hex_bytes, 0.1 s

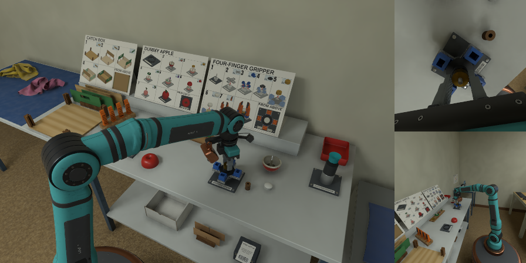R 103 804 814, 0 100 0, 31 0 -95, 32. Base. Camera 891, -2 61 79, 100 3 0

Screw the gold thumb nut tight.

80080080080180294CFFC800800800
